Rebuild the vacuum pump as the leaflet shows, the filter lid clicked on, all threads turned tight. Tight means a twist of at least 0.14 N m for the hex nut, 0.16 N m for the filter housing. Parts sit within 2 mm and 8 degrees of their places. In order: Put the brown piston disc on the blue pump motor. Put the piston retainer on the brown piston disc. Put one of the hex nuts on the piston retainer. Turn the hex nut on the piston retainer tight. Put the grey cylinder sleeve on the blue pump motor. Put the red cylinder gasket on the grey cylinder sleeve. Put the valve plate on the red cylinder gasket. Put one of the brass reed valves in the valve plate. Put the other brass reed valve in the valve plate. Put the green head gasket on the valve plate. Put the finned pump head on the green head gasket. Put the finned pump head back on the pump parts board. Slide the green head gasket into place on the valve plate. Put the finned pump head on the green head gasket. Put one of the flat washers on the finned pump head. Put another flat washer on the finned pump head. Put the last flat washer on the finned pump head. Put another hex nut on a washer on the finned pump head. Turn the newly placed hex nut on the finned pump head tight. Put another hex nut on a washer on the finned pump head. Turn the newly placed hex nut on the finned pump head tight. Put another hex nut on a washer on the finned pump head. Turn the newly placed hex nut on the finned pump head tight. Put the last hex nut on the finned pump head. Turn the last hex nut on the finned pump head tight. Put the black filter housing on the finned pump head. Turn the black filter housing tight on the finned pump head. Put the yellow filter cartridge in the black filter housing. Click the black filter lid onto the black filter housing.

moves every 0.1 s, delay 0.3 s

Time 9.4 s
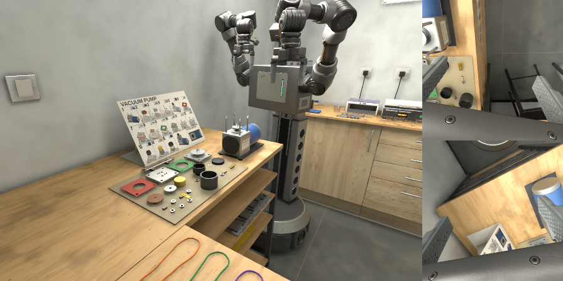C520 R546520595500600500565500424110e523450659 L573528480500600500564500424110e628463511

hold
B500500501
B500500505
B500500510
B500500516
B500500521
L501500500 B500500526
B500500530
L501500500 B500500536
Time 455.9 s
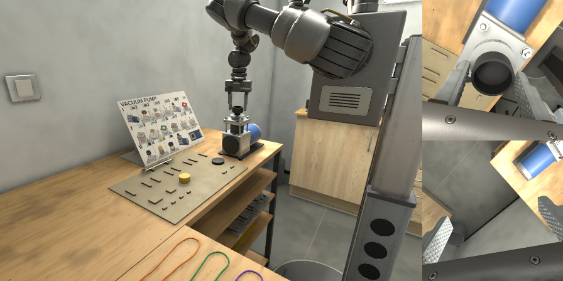C520 R595483544499600500409499459110e659422551 L531560510500600500600500490057e511467455

L501500499500437500500
L501500500500437500500e501500501
L501500500500437500500e501500501
L500500500500437500500e503496501
L501500500500437500500e500500500
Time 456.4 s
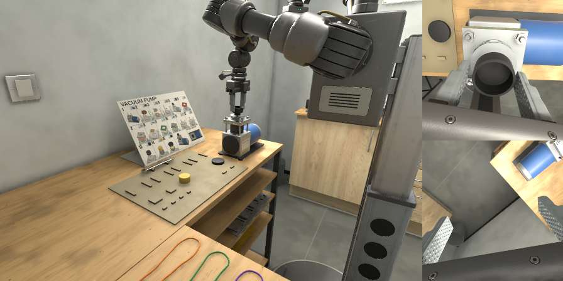C520 R595483544499600500409499459110e659422551 L531560510500600500557500582057e510471455

L500500500500436500500e501498500
L500500500500436500500e500500500
L500500500500437500500e501499500
L500500500500437499500e499502500
L500500500500450499500e499501500
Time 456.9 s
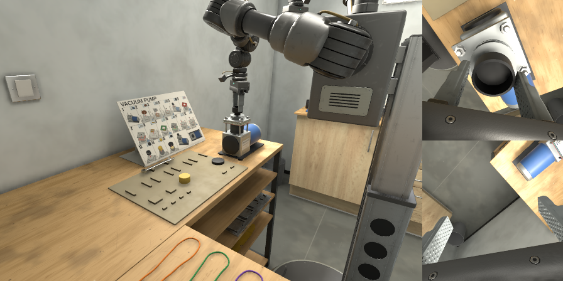C520 R595483544499600500409499459110e659422551 L531560510500600500455500589057e510470456

L500500500500472500500
L500500500500490500500
hold
hold
L500499499500501500489
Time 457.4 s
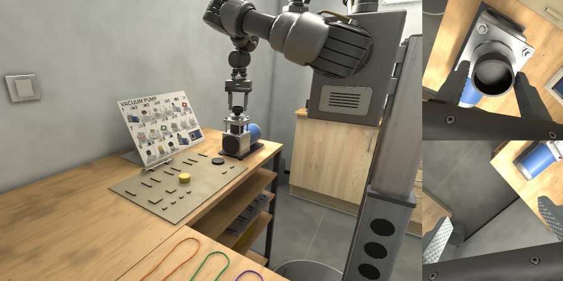C520 R595483544500600500409500459110e659422552 L531560510500600500405500532057e510470456

hold
hold
hold
L500500500500504500500
L501500500500523500500
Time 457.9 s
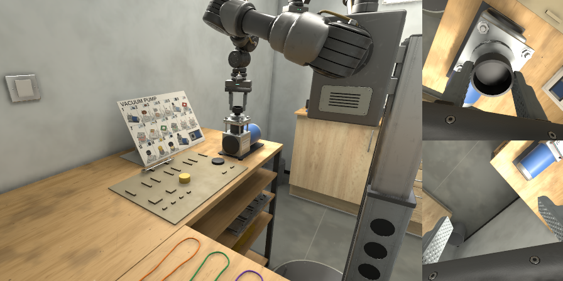C520 R595483544500600500409499459110e659422552 L531560510500600500405500532049e510470456

L501500500500545500500
L501500500500559500500e508485500
L501500499500562500500
L501500499500562500500
L501500499500562500500
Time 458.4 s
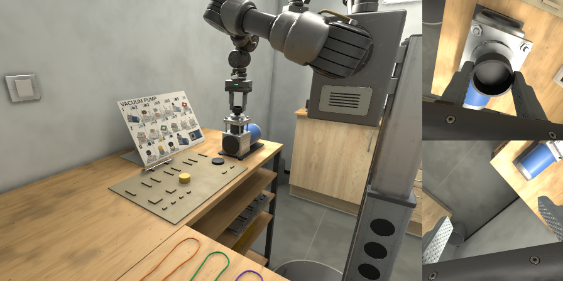C520 R595483544500600500409500459110e659422552 L531560510500600500424500565049e512467456

L501500499500562500500e511485501
L501500499500563500500
L501500499500562500500
L501500499500562500500
L500500499500562500500e506492500
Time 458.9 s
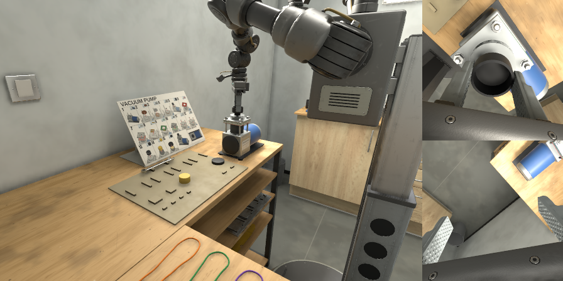C520 R595483544500600500409500459110e659422551 L531560510500600500519500598049e516460456

L500500499500562500500e502497500
L500500499500562500500e501499500
L500500499500563500500e499500499
L500500499500563500500e499500499
L500500499500563500500e499500499
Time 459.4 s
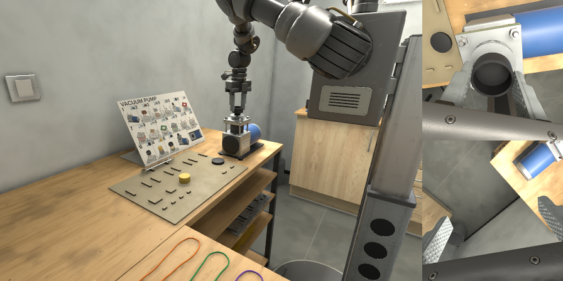C520 R595483544499600500409499459110e659422551 L531560510500600500594500533049e519457456

L500500499500562500500e499500499
L500500499500562500500e500499500
L500500499500562500500e499501500
L500500499500560500500
L500500499500548500500e498502499
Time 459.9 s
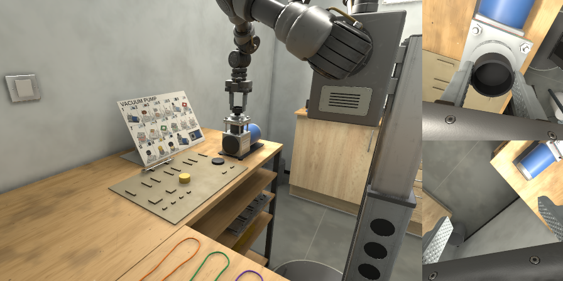C520 R595483544499600500409499459110e659422551 L531560510500600500575500434049e519457456

L500500499500537500500
L500500499500529500500
L500500499500526500500
L500500499500517500500
L500500499500508500500
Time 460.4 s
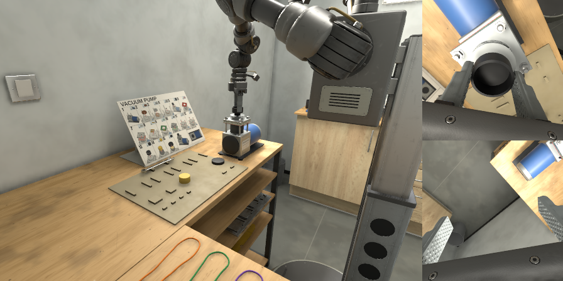C520 R595483544499600500409499459110e659422551 L531560510500600500503500400049e519457456

hold
hold
L500500499500502500510
L500500499500502500508
hold
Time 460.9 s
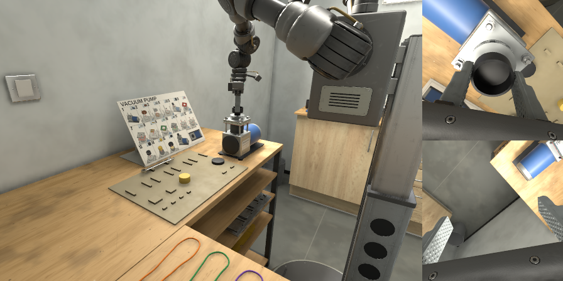C520 R595483544499600500409499459110e659422551 L531560510500600500485500401049e520456456

hold
hold
hold
L500483500
L498469497500499500500
L485467481500494500500
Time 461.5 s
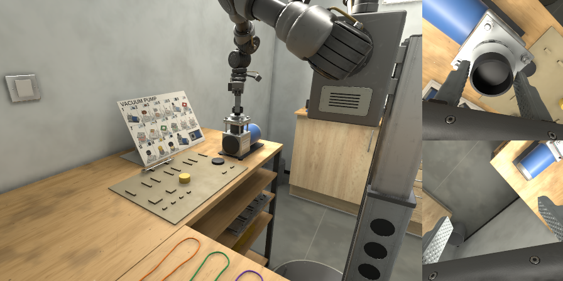C520 R595483544499600500409499459110e659422551 L531560510500600500483500401057e520456456

L471478462500490500500
L460499450500487500500
L457517446500485500500
L458533448500485499500
L461538452500485500500e454531462
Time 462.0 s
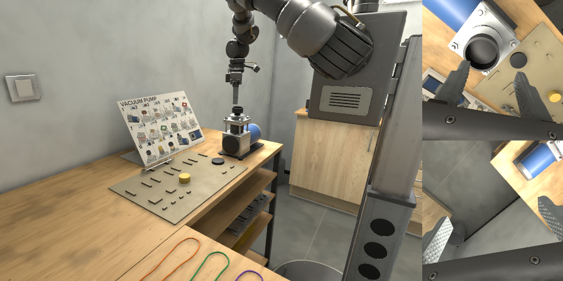C520 R596483544499600500409499459110e659422551 L524549501500600500492500400057e513447443

L462541452499485500500e454540461
L462541452499485500500e457544458
L461541451500485500500e463544455
L462541451500485500500e469543453
L462541451500485501500e474543451
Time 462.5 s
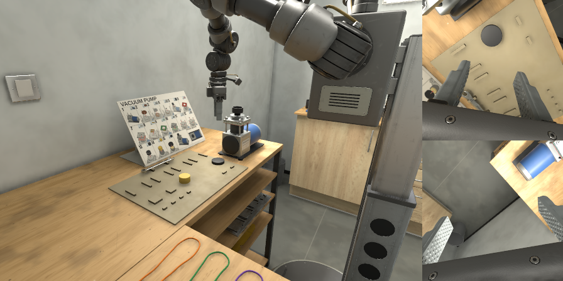C520 R595483544499600500409499459110e659422552 L504565476500600500517500401057e491462424

L462541453500486501500e479544451
L463541453500486501500e485539454
L466540456500486500500e490541457
L475537468500490500500e494538470
L485532481500494500500
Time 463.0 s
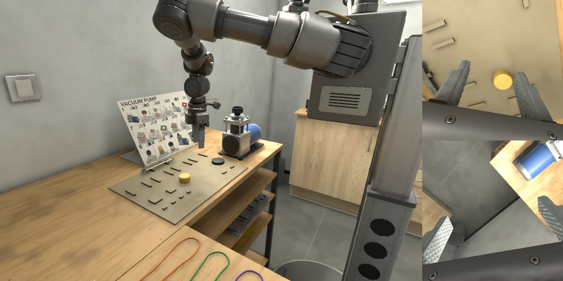C520 R595483544499600500409499459110e659422551 L485586453500600500541500409057e479483400

L493519492
hold
hold
L501499501
hold
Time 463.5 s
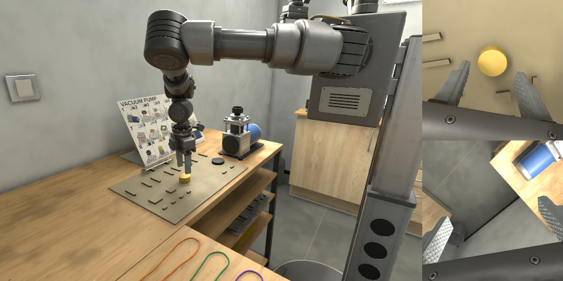C520 R595483544500600500409500459110e659423551 L476601441500600500552500415057e477495391

hold
L500506500
L501511501
L501515501
L501515500
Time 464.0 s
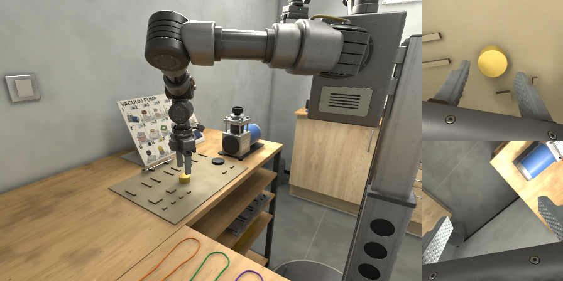C520 R595483544500600500409500459110e659423551 L476600441500600500552500415057e477495391

L500511499
L500505500500500500482
hold
hold
hold
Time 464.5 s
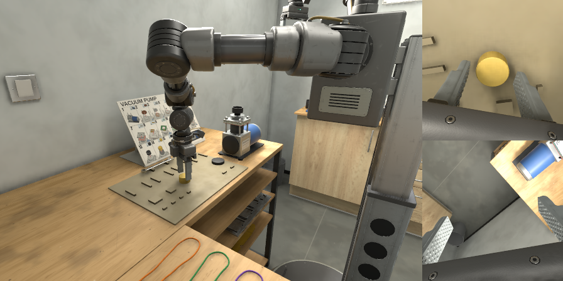C520 R595483544499600500409499459110e659423551 L476607441500600500552500415057e477499393

hold
hold
L504488504
L509474510
L519462523
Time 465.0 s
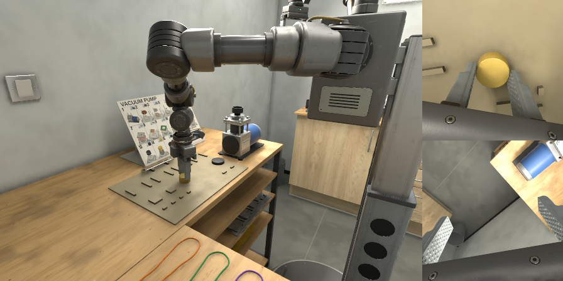C520 R595483544499600500409499459110e659423551 L476607442500600500552500415041e477499393

L528456535
L534454543
L536453546e510469543
L536455545e513467543
L536454545
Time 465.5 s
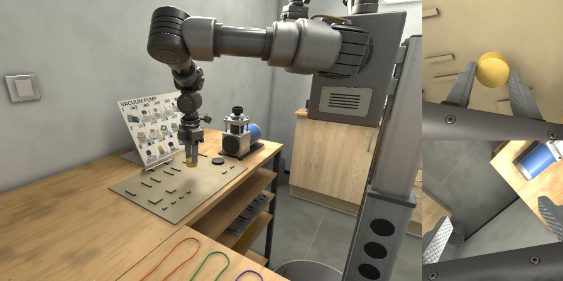C520 R595483544500600500409500459110e659423551 L486589454500600501552501415041e479489402

L536455544
L535454545
L535454545
L536454546
L536455546e536463539
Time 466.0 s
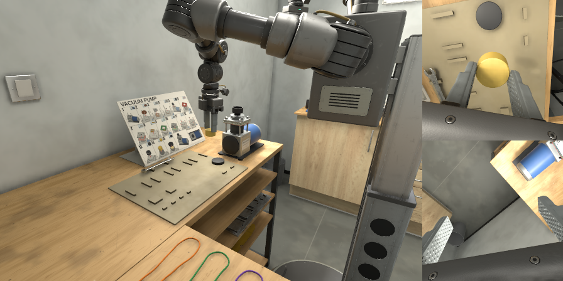C520 R595483544500600500409500459110e659422551 L504567476500600500552500415041e487473422

L537458546e542462539
L539468548e543473541
L539481548
L531500538
L519514525
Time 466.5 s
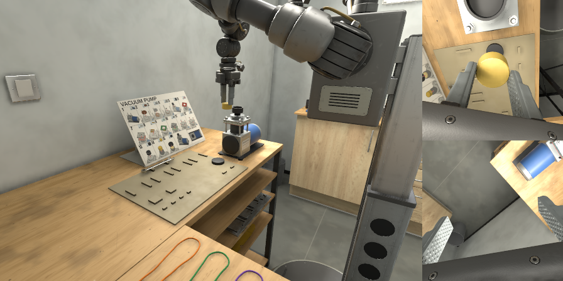C520 R595483544500600500409500459110e659422551 L522546499500600500552500415041e505457442

L508515511
L501507503
L499501499
hold
hold
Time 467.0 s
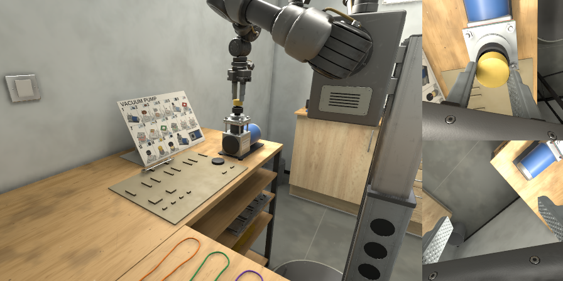C520 R595483544500600500409499459110e659422551 L531549510500600500552500415041e513460453

hold
L500502500
L500503500
L500504499
L500505500
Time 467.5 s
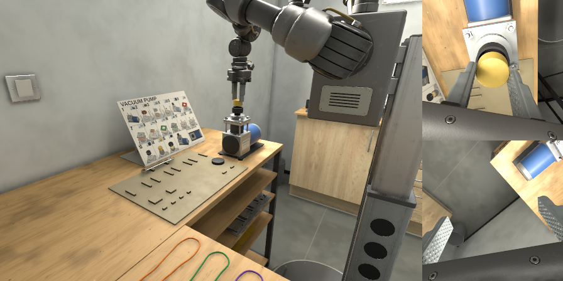C520 R595483544499600500409499459110e659422551 L531549510500600500552500415041e513460453

L500506500
L500506500
L500505500
L500505499
L500505499
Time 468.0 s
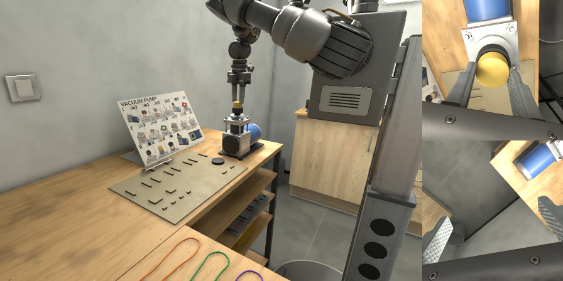C520 R595483544499600500409499459110e659422551 L531552510500600500552500415041e513462454

L500505499
L500505500
L500506500
L500506500
L500505500
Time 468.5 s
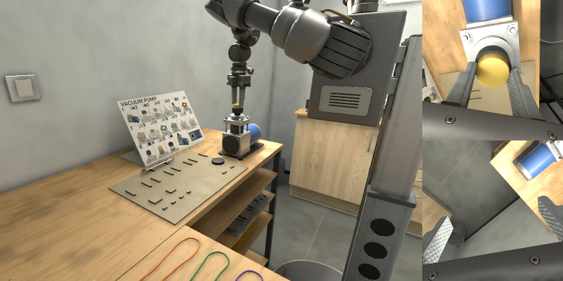C520 R595483544499600500409499459110e659422551 L531554510500600500552500415041e512464454

hold
hold
hold
L500500500500500500507
hold
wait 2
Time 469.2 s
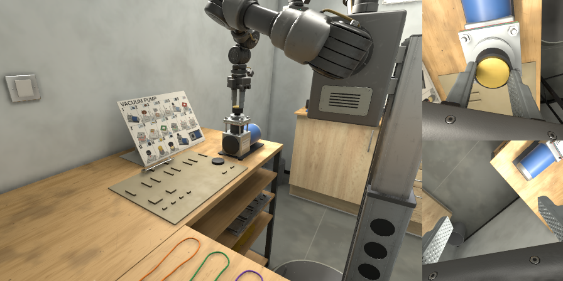C520 R595483544499600500409499459110e659422551 L531556510500600500552500415041e512465455

hold
hold
L500492500
L498484497500498500500
L488483485500488500500
L478491471500477500500
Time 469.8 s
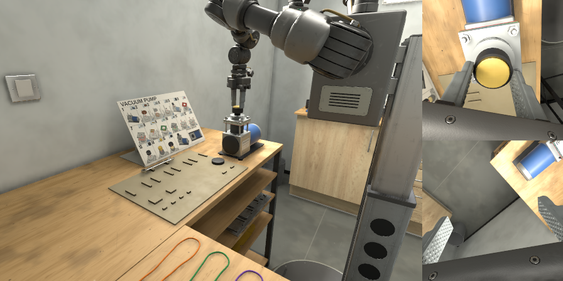C520 R595483544499600500409499459110e659422551 L531555510500600500552500415048e512465455

L471515463500468500500
L470540462500463500522
L472557466500463499500
L475562470500464500500
L478564473500464500500
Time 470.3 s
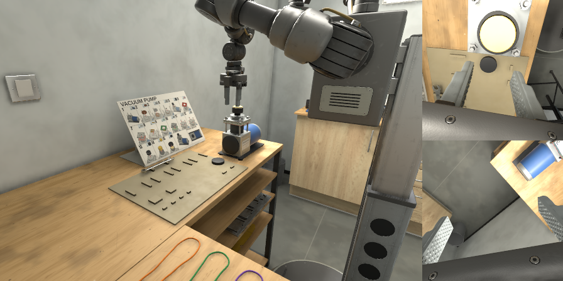C520 R595483544499600500409499459110e659422551 L521558497500600500581500441048e500468443

L481563475500464500500e481548484
L484560479500466500500e487545488
L488556483500470500500
L493548490500481500500
L496537495
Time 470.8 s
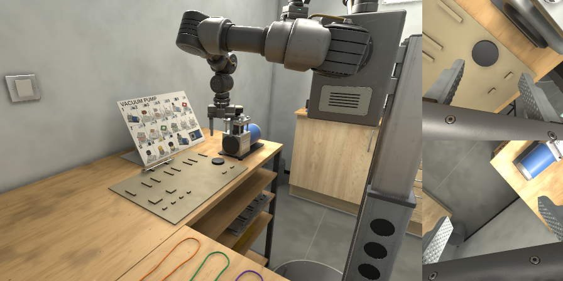C520 R595483544499600500409499459110e659422552 L510588485500600500600500498070e489491435

L499520499500499501500
hold
hold
L500499500
hold
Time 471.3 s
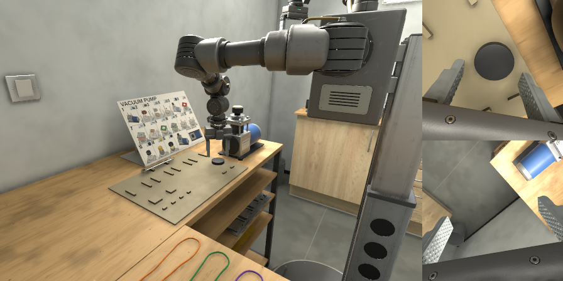C520 R595483544500600500409499459110e659422552 L508604482500600500599500515070e488503434

L500503501
L501508502
L501514501
L501519500
L500518500
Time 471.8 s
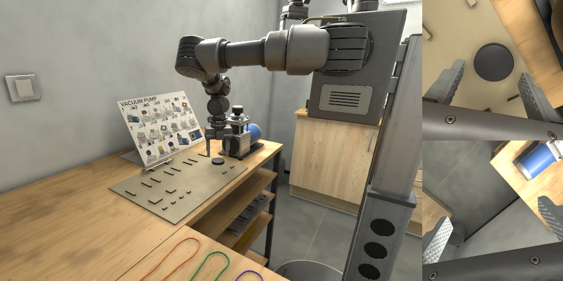C520 R595483544500600500409499459110e659422552 L509605482500600500599500515070e488504434

L500511500
L500504500500500500476
hold
hold
hold
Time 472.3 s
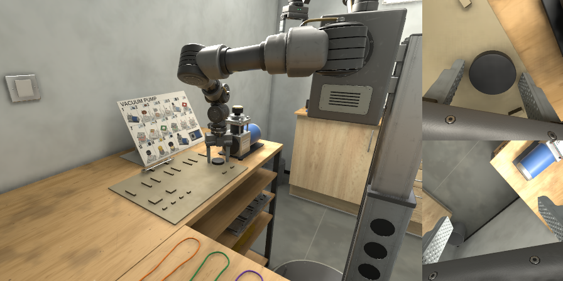C520 R595483544500600500409499459110e659422552 L509611482500600500599500515070e489509435

hold
hold
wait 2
L500491500
L500481500
L499467500
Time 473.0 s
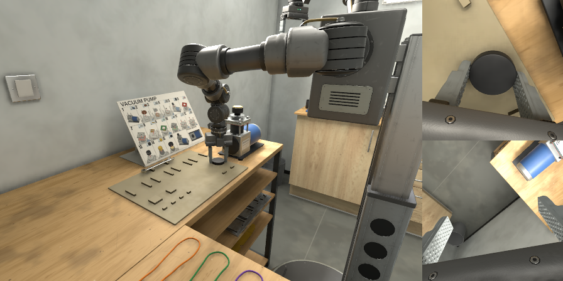C520 R595483544499600500409499459110e659422552 L509611482500600500599500515055e489509435

L501458500
L504447505
L509442511e505458506
L514437517e509453509
L517437520e517445514
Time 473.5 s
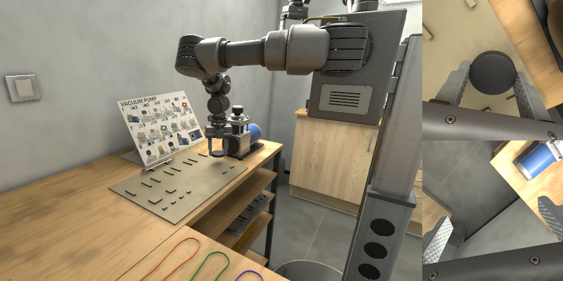C520 R595483544500600500409500459110e659422552 L509598482500600500599500515055e488497433

L517438520e520444513
L517439521
L519441522e527451513
L521445525e532454516
L527461534e536468526
